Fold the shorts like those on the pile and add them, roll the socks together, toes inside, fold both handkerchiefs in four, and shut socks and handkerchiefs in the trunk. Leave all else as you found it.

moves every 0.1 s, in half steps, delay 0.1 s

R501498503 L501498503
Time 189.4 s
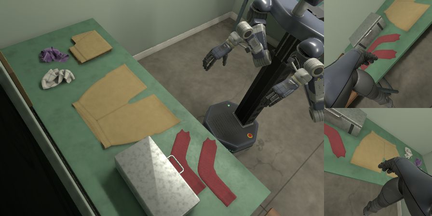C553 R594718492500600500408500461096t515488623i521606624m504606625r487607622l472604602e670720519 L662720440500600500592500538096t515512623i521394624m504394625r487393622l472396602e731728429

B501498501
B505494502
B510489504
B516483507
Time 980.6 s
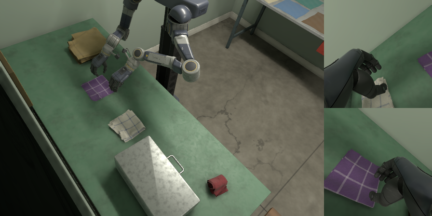C553 R424780523499600498420498440036t515521624i521572625m504572625r487573622l472575610e450763611 L457757477484598487576521562037t515479624i521427625m504427626r487426622l472424609e554704465

R551508504496492505500m500501500 L572486495493498505500i500499500
R530506505 L545490499
R510502503500498500500 L514496502499500502500
L499500502500500500500
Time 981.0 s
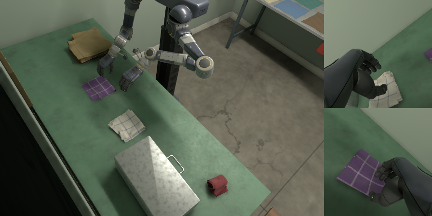C553 R433782524496600496423494437038t515520624i522573625m504573625r487573622l472575610e457765614 L469754476480597483574526562040t515481624i521426625m504426626r487425622l472424609e571702471

hold
R499500502
hold
R500498503
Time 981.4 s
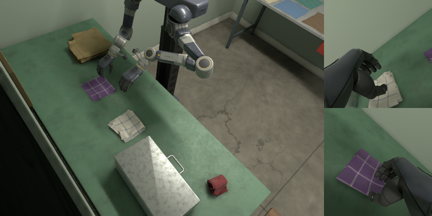C553 R432782524496600497423495436038t515520624i522573625m504573625r487573622l472575610e456765614 L469755476480597483574526562040t515481624i521426625m504426626r487425622l472424609e572702471

R498500506 B500501500
R496500507 B500502500
R498498506 B500503500
R498498506 B500504500
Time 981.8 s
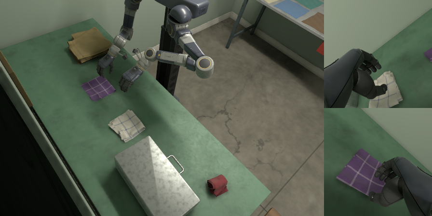C553 R432782524496600496423495436038t515520624i522573625m504573625r487573622l472575610e457765614 L469755476480597483574526562040t515481624i521426625m504426626r487425622l472424609e572702471

R495500509 B500504500
R494500510 B500505500
R494500510 B500506500
R493498512 B500506500
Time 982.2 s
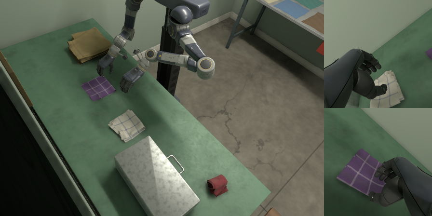C553 R432782524496600496423495436038t515520624i522573625m504573625r487573622l472575610e460765614 L471755474480597483574526562040t515481624i521426625m504426626r487425622l472424609e573702469

R493498512 B500507500
R491500514 B500508500
R490500515 B500508500
R490498515 B500509500
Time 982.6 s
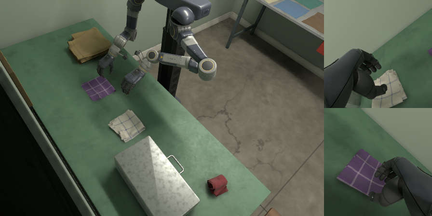C553 R433782524496600496423495436038t515520624i522573625m504573625r487573622l472575610e464766613 L473755472480597483574526562040t515481624i521426625m504426626r487425622l472424609e575702467

R489498517 B500510500
R487500518 B500510500
R487500518 B500511500
R486500520 B500512500
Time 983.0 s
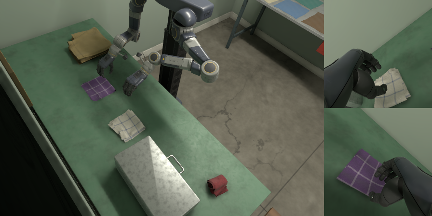C553 R433782524496600496423495436038t515520624i522573625m504573625r487573622l472575610e470766612 L475755468480597483574526562040t515481624i521426625m504426626r487425622l472424609e578702464

R486498520 B500512500
R486498520 B500512500
R485500521 B500513500
R483500523 B500514500
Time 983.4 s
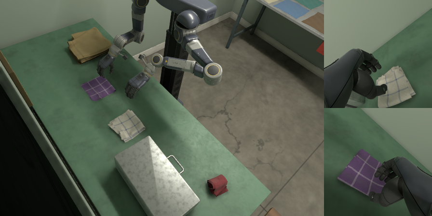C553 R433782523496600496423495436038t515520624i522573625m504573625r487573622l472575610e477766609 L479755464480597483574526562040t515481624i521426625m504426626r487425622l472424609e581702460

R483500523 B500514500
R483498523 B500514500
R482498524 B501515499
R481500526 B501516499
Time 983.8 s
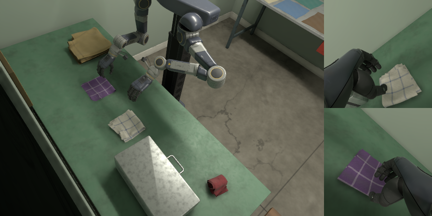C553 R433782523496600496423495436038t515520624i522573625m504573625r487573622l472575610e485766606 L483755459480597483574526562040t515481624i521426625m504426626r487425622l472424609e585702455

R479500524 B500516500
R482500524 B500516500
R482498527 B500516500
R480498527 L500498503 B500516500
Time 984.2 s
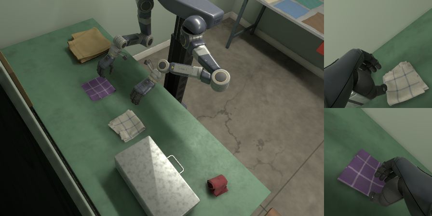C553 R433782523496600496423495437038t515520624i521573625m504573625r487573622l472575610e493766601 L487755454480597483574526562040t515481624i521426625m504426626r487425622l472424609e589702449

R480500527 B500516500
R480500527 B500517500
R480500527 B500517500
R481498526 B500517500
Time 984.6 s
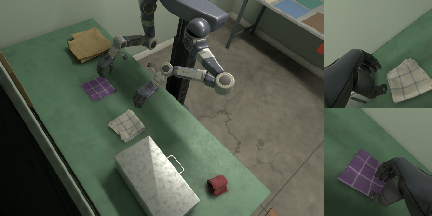C553 R433782523496600496423495436038t515520624i521573625m504573625r487573622l472575610e500766595 L492755448480597483574526562040t515481624i521426625m504426626r487425622l472424609e594702444

R480498527 B500517500
R478500529 B500518500
R480500527 B500518500
R480500527 B500517500
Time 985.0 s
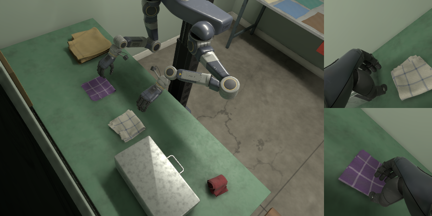C553 R433782523496600496423495437038t515520624i521573625m504573625r487573622l472575610e506766589 L496755442480597483574526562040t515481624i521426625m504426626r487425622l472424609e599702438

R480498527 B500517500
R478498529 B500517500
R480500527 B500517499
R480500527 B500517499
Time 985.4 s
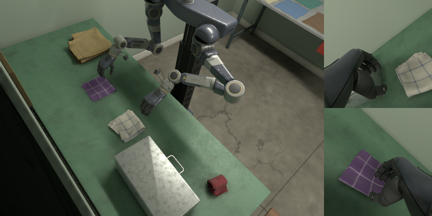C553 R434782522496600496423495436038t515520624i521573625m504573625r487573622l472575610e511766582 L501755437480597483574526562040t515481624i521426625m504426626r487425622l472424609e603702432

R480500527 B500517500
R481498526 B500517500
R481498526 B500516500
R481500526 B500516500
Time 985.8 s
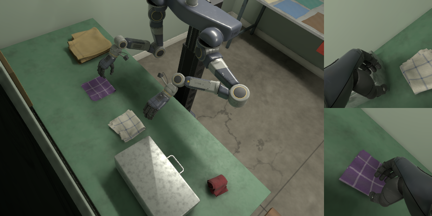C553 R434782522496600496423495437038t515520624i521573625m504573625r487573622l472575610e515766576 L506755431480597483575526561040t515481624i521426625m504426626r487425622l472424609e608702426

R481500526 B500516500
R481500526 B501516500
R482500524 B501515500
R484500523 B500514500
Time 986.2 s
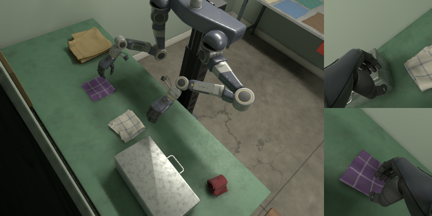C553 R434782522496600496423495437038t515520624i521573625m504573625r487573622l472575610e518766570 L510755425480597483575526561040t515481624i521426625m504426626r487425622l472424609e612702421

R484498523 B500514500
R485498524 B500514500
R485500521 B500514500
R483500520 B500513500
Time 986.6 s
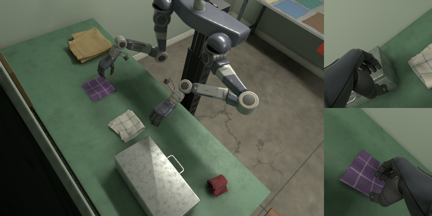C553 R434782522496600496423495437038t515520624i521573625m504573625r487573622l472575610e519766565 L514755421480597483575526561040t515481624i521426625m504426626r487425622l472424609e616702416

R485498521 B500512500
R487500518 B500511500
R487500518 B500511500
R487500518 B500511500
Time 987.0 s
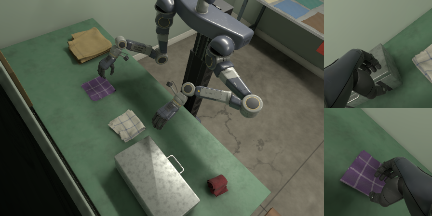C553 R434782521496600496423495436038t515520624i521573625m504573625r487573622l472575610e521767561 L518755417480597483575526561040t515481624i521426625m504426626r487425622l472424609e620702412

R489500517 B500510500
R490498515 B500509500
R490498515 B500509500
R490500515 B500508499
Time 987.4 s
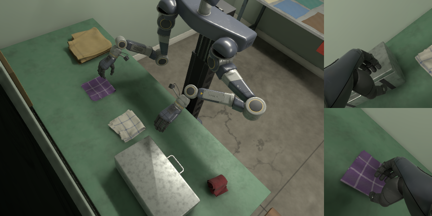C553 R434782521496600496423495437038t515520624i521573625m504573625r487573622l472575610e522767557 L520755413480597483575526561040t515481624i521426625m504426626r487425622l472424609e623702408

R493500512 B500507499
R493500512 B500506500
R494500510 B500506501
R495498509 B500505500
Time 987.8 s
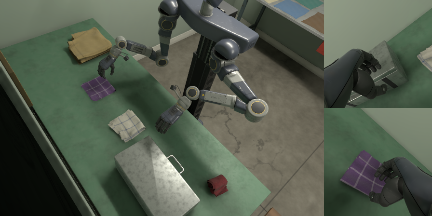C553 R434782521496600496423495437038t515520624i521573625m504573625r487573622l472575610e522767555 L522755411480597483575526561040t515481624i521426625m504426626r487425622l472424609e625702406

R496498507 B500505500
R496500507 B500504500
R498500506 B500503500
hold
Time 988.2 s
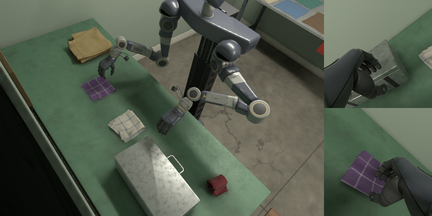C553 R435782521496600496423495437038t515520624i521573625m504573625r487573622l472575610e523766553 L523755409480597483575526561040t515481624i521426625m504426626r487425622l472424609e626702404

R499500504 B500501500
hold
hold
hold
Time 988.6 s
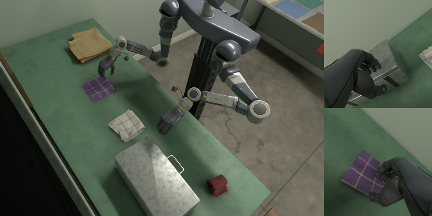C553 R435782521496600496423495437038t515520624i521573625m504573625r487573622l472575610e523766553 L524755409480597483575526561040t515481624i521426625m504426626r487425622l472424609e626702404

L529506488492500509500t500498500i500501500m500501500r500502500l500502500
L556514474483502520500t501492499i500504499m500503499r500505500l500504500
L565516469482502524500t500498500i500501500m500501500
L560516469484502523500t501490498i500505499m500503499r500505500l501505500
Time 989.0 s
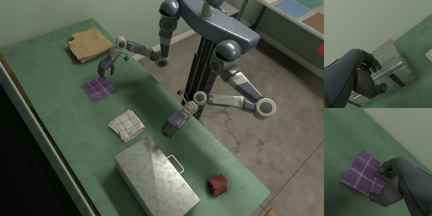C553 R434782521496600496423495437038t515520624i521573625m504573625r487573622l472575610e523766553 L531757405471593476572537559033t515477624i521428625m504427625r487429622l472427609e638706412

L547518469485502518500t500499500i500502500m500503500e570540600
L536516470486502517500t500498500i500504500m500505500e545520574
L528516469487500515500l500501500e526486532
L530518468487500515500t500499500i500500501m500501500e513464503
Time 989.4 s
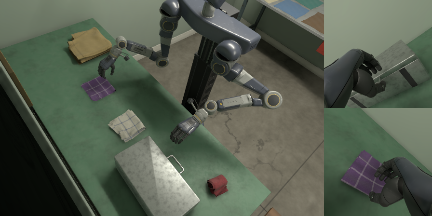C553 R435782521496600496423495437038t515520624i521573625m504573625r487573622l472575610e522767553 L540760398458585467566553553027t515474624i521432625m504431625r487432622l473431609e654713433

L530518465487502515500t500491498i500503499m500502499e507468495
L529520459487504515500t500499500i500501500m500501500r500501500l500501500e501484496
L527524452485502518500t500495499i500504499m500503500e498496490
L524528447485502521500t500503501i500499500m500499500r500502500e483496470
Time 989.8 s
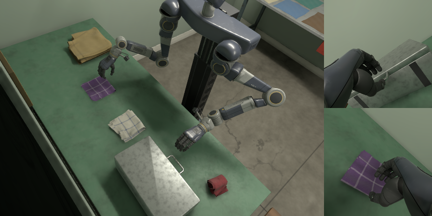C553 R435782521496600496423495437038t515520624i521573625m504573625r487573622l472575610e523766553 L546765388449576460560565546021t515469623i521434625m504433625r487433622l473431609e656708433

L518530444485504521500t500495499i500502499m500501499e469498453
L512524458489504517500t500502501i500498501m500500501e472502461
L504510483t500496499i500502500m500502500
Lt501491497i500505499m500504499
